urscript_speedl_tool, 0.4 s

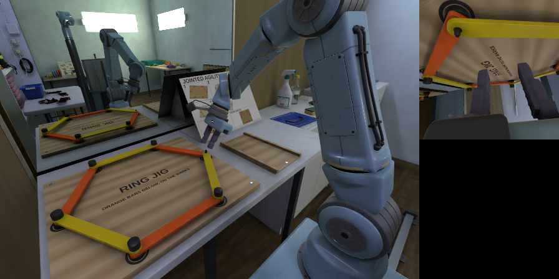R -24 292 585, -44 86 -24, 49 0 -87, 34. Base. Camera 399, -1 44 90, 100 3 0

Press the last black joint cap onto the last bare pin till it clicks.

speedl(in_tool([0.165, -0.133, -0.071, 0.06, -0.35, 0.10]), a=5)
rq_move(135)
set_base([0.000, 0.000, 0.000])
